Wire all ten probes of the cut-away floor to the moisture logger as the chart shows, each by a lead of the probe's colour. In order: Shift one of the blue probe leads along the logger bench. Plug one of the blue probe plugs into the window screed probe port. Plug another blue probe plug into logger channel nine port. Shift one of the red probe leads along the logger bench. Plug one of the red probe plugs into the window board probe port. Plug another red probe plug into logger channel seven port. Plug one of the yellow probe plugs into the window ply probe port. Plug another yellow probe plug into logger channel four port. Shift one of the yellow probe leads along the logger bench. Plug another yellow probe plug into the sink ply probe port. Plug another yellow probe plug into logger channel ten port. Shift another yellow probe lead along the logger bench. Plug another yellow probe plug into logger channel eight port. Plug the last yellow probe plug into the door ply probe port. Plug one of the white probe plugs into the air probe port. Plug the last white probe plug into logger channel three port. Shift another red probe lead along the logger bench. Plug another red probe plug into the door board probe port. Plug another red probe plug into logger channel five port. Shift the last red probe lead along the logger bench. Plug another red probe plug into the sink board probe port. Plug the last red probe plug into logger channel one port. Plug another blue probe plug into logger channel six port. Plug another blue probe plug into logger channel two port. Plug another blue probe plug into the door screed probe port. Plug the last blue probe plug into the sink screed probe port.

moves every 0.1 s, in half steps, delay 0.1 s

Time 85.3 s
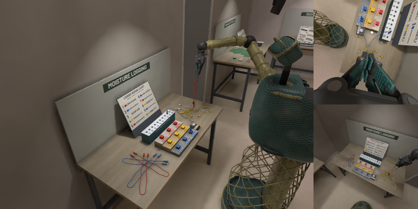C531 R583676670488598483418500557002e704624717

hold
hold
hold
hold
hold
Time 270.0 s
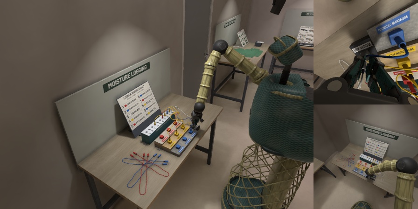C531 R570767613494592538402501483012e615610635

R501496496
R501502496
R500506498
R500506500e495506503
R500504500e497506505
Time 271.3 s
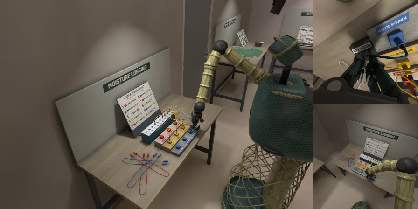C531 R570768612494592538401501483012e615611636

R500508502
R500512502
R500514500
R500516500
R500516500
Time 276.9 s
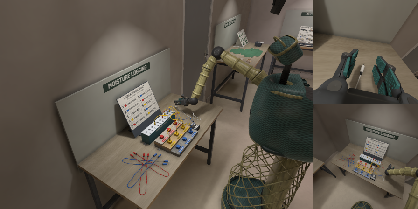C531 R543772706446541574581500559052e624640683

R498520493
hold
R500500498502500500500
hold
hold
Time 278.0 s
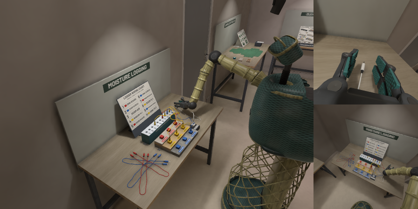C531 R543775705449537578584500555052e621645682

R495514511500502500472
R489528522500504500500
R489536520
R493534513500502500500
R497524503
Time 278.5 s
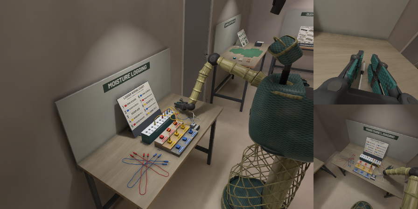C531 R541781709451537579585500553024e619652683

R500514498
R500506498
R500502500
R500502500498500500476
Re497496495
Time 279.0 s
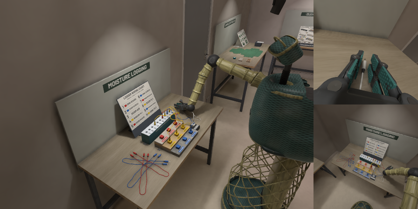C531 R541783709451537579585500552021e619654683

hold
hold
hold
hold
R499478498
R497452495500496498500
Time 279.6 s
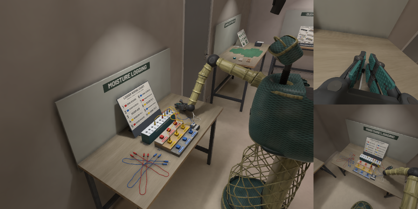C531 R541783709451538579585500552012e618652682

R497432495499482498500
R498426493497464497500e555424526
R496428493497450497500e572422536
R494432492497444497500e583430547
R492432492495442495500e595438556
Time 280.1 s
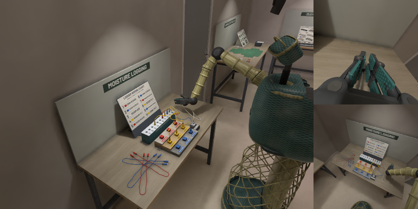C531 R539765707432540561567500575012e634633689

R492432490496442493500e605448560
R491430486496440491500e612462564
R489430485496440491500e619480570
R486428482497440489500
R483430475499440487500
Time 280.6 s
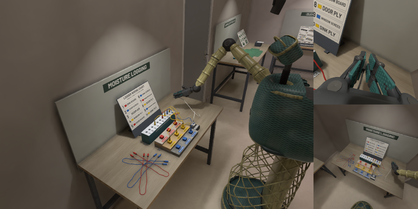C531 R536747704414548517519500598012e663624705

R479434468501442488500
R472440462501444488500
R466446455503444486500e553614569
R465452448506442485500
R462458437506442485500
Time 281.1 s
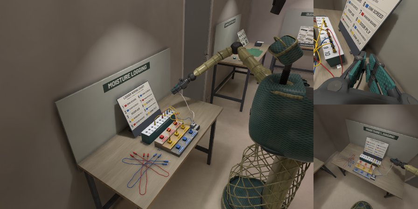C531 R528731693425560474466499594012e679645721

R458466428508444485500
R454474419512446484500
R450478416514448485500e394506454
R449484412518448486500e387504442
R450490410520448486500e382494426
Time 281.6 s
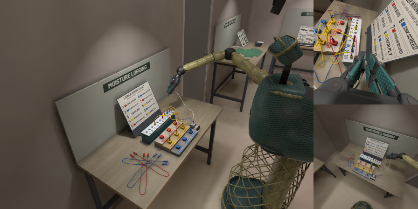C531 R516723673456574449424500565012e655651713

R451494406524450485500e380486411
R450494401528452488500e384484402
R450500399531454491500e387482390
R452502400533456492500e393484381
R452508400536458494500e404486378
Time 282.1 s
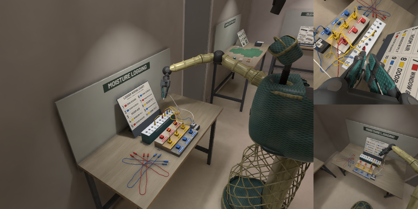C531 R502722647489589455403500523012e623648686

R452512400537460499500e413486374
R454516400539462501500e424486371
R456518401540464504500e433492370
R456526403542468506500e443496371
R455534405543470510500e453498373
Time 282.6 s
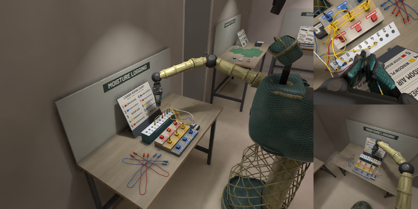C531 R489726621502599487401500486012e602646651

R458544410544472513500e460504377
R462554419544474515500e465516389
R469564433539478516500e475520408
R475566451535484517500e482516420
R485558470527488515500e489510442
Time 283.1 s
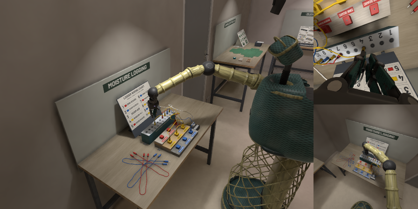C531 R479740599491597525407501463012e592651623

R494544484519492513500e494506466
R497524495
R500508500503498503500
hold
hold
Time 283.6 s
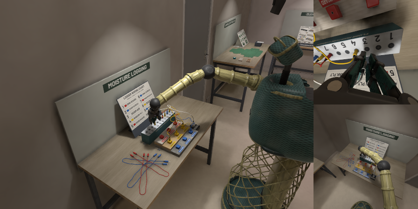C531 R477748596483592536409500458012e591652618

R503506495
R509516488
R510522484
R510522484498500500500
R507522489
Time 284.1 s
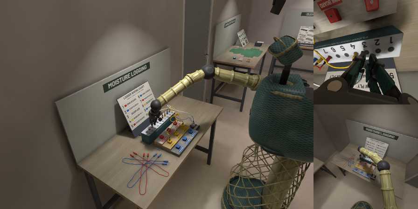C531 R479751593483592536409500458012e591653617

R503520497
R500514498
R500508498
R500506500
R500506500
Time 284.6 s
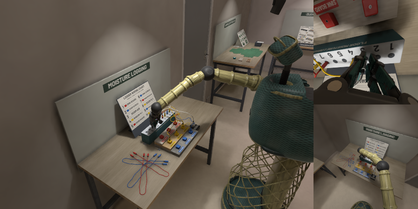C531 R479756592484592535409500458012e590655616

hold
hold
hold
R500506500
R500510500
R500512500
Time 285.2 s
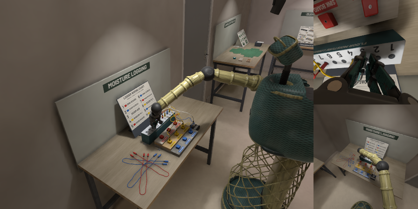C531 R479757592483592535409500458012e590655616

R500516500
R500518500
R500518500
R500522500
R500524502499500498500e496520507
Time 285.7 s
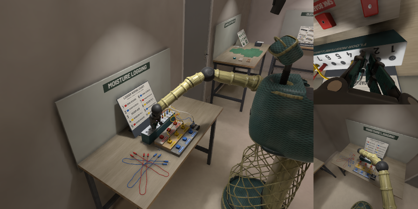C531 R479758592483592536409499458012e590656615

R500522502
hold
hold
R500506500
R500500500
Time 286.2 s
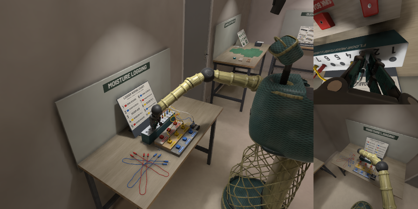C531 R479759592483592536409500458012e590657615

R500498500
R502498500498500500515
hold
hold
hold
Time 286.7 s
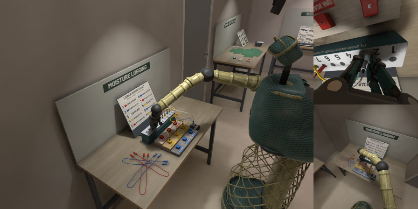C531 R479759592484592535409500458027e590657616

R500496500
R503478495
R507456489
R513428487e513452507
R518408486498500500500e518438511
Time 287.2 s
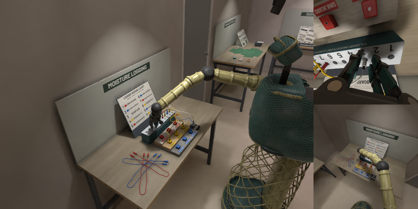C531 R480753591484592535409500458027e592650616

R522402487e522432510
R526400488497500497525e525434514
R529402491497500497500e526436519
R535404492497500497500e530434520
R548414489497500497500e536432523
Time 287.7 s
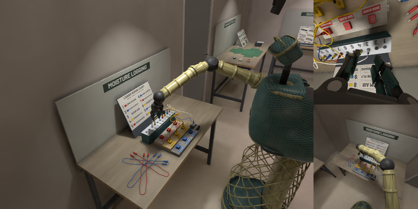C531 R487726587484593533409500458052e599631621

R565424485495500497500
R580442482
R589454482497500497500e547430528
R593468479497500495500e546440532
R596478478495500495500e544446529
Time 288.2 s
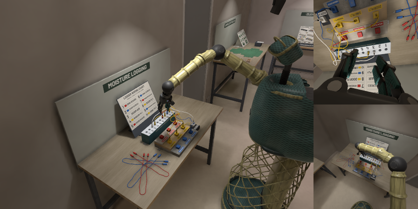C531 R507709583485594530410499457052e612611628

R600486477e545448525
R600490479497502497500e544454523
R600494477495502497500e542458521
R600498477495500495500e542460521
R602500477497500495500e541464518
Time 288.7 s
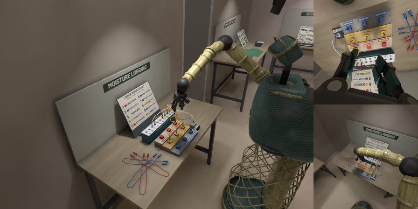C531 R534706576487596526409499458052e625598634

R602500479497500495500e539466516
R600500477495500497500e539466516
R598498478e538468513
R593500481497500495500e535474510
R583500481497500495500e529480509
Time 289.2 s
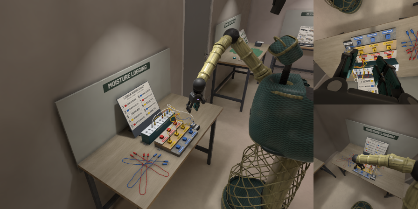C531 R561705570488596523410499457052e636588637

R563500485497502497500
R546502490
R524500495499500498500
R507500498
hold
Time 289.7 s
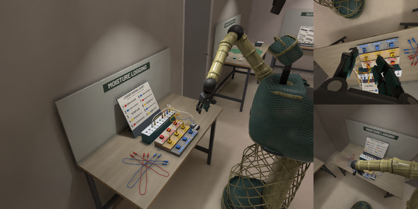C531 R574705567489597522409500458052e640585637

hold
hold
hold
B500500502
B500500507
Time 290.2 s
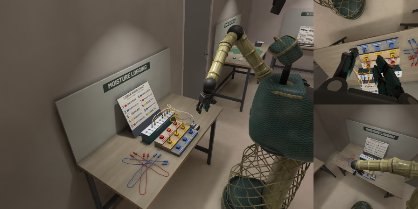C531 R574705567490597522409500458052e640585637

B500500514
B500500522
R499500498 B500500530
B500500537
B500500543
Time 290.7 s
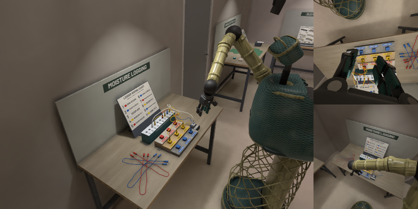C531 R572706556488597521413500451052e632585630

R500500498 B500500550
B500500556
R501500496 B500500561
B500500566
B500500571
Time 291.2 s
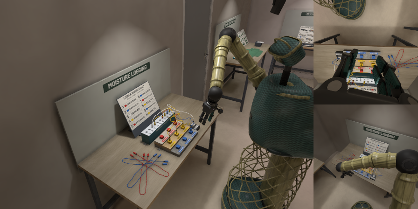C531 R573706527484597518425500434052e615585610

B500500575
B499500577
B499500579
B500500581
B500500582
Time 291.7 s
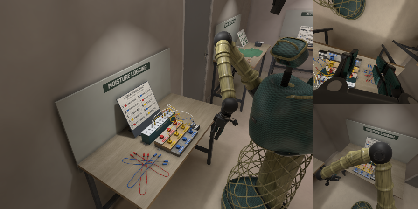C531 R585706488480597513448500415052e600585580

B500500583
B500500582
B500500581
B500500579
B500500576
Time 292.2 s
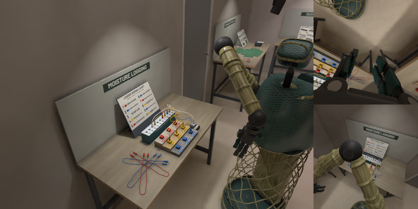C531 R608706452477597506476500403052e595585544

B500500572
B500500569
B500500564
B500500559
B500500554
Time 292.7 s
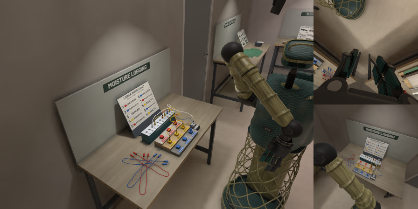C531 R636706429476597500503500400052e599585515

B500500548
B500500541
B500500533
R498500501 B499500526
B499500519
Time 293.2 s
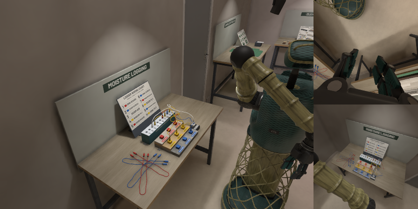C531 R656706418477597496519500402052e604585499

R500498502 B500500512
B501500505
R498500500 B504500500
B510500499
B516500499
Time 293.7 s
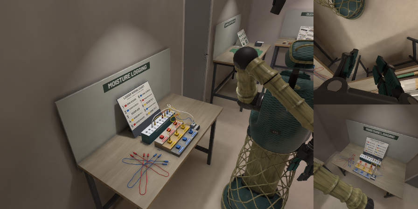C531 R659705416477597495522500402052e604585495

B523500499
B530500499
B535500499
B541500499
B547500499
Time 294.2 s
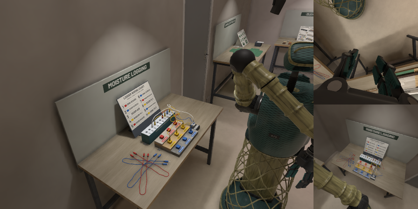C531 R649705404477597495522500402052e594585481

B551500499
B555500500
B560500500
R500500500 B563500500
B565500500
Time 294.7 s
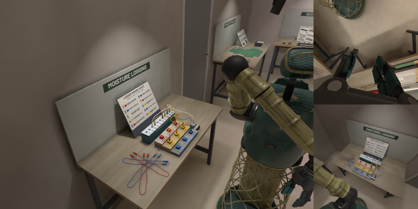C531 R631705379477597495522500402052e575585456

B567500500
B569500500
B569500500
B569500500
B569500500
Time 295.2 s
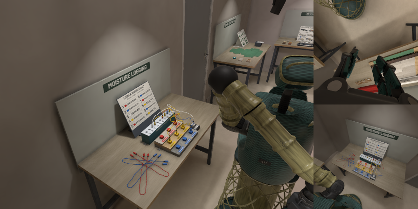C531 R609706349477597495522500402052e553585426

B567500500
B564500500
B562500499
B559500499
B555500500
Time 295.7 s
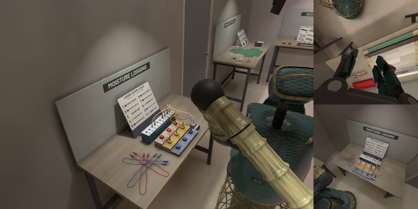C531 R587706321477597495521500402052e532585398

B551500500
B546500500
B540500500
B534500500
B529500500
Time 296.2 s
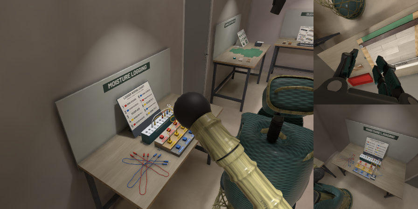C531 R572706300477597495521500402052e517585379

B522500500
B515500500
B509500500
B503500499
B500500495
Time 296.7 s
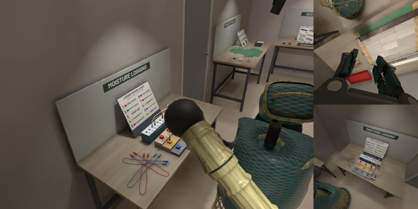C531 R566706293477597495521500402052e513585373

B500500487
B500500479
B499500471
R498500501 B499500463
B500500456
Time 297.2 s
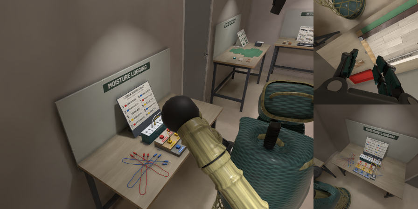C531 R557706297476597497514500401052e509585383

B500500450
B500500443
B500500438
R500498502 B500500433
B500500428
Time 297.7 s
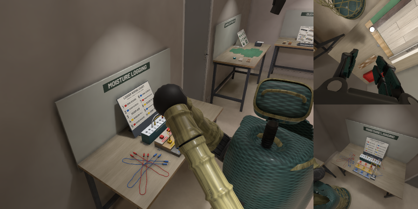C531 R532706313476597502493500400052e503585408

B500500424
B500500422
B500500420
B500500418
R501500502 B500500418
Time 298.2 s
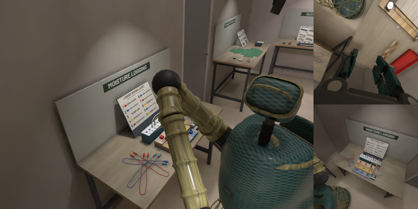C531 R504706343478597509464500407052e504585443

B500500418
B500500419
B500500421
B500500424
B500500427
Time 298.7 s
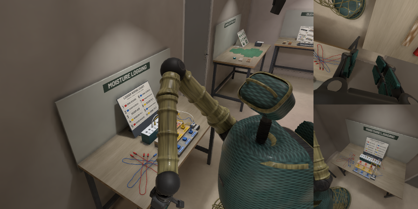C531 R486706382482597515437500422052e517585476

R500500498 B500500431
B500500436
B500500442
R500498498 B500500448
B500500454
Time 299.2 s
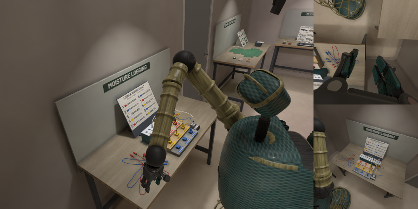C531 R480706415486597519420500440052e532585498

R500500498 B500500461
B500500469
B500500476
R499500496 B500500484
B500500492
